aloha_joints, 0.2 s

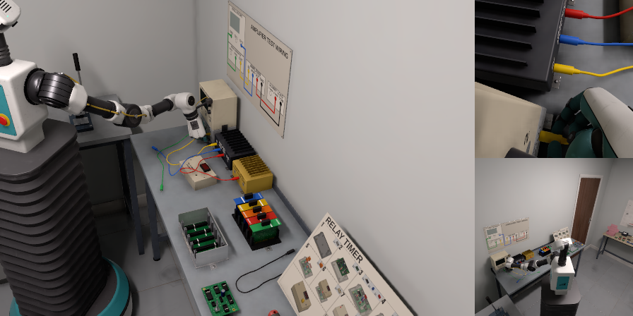R joints 44 18 37 -5 -73 153, 583 -496 28, 66 -9 -75, -71 -42 -57, 0, tips 15 36 106, 18 57 108, 7 44 63, -11 43 56, -22 42 51. Torso joints 451. Base. Camera -1124 -1164 1207, 78 23 -58, 31 -95 3
[0.769, 0.310, 0.649, -0.090, -1.274, 2.678, 0.00, 0.015, 0.036, 0.106, 0.018, 0.057, 0.108, 0.007, 0.044, 0.063, -0.011, 0.043, 0.056, -0.022, 0.042, 0.051, 0.451, 0.000, 0.000, 0.000]

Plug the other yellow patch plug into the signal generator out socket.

[0.772, 0.313, 0.646, -0.087, -1.271, 2.674, 0.00, 0.019, 0.050, 0.098, 0.022, 0.043, 0.099, 0.007, 0.044, 0.064, -0.011, 0.043, 0.057, -0.022, 0.042, 0.051, 0.451, 0.000, 0.000, 0.000]
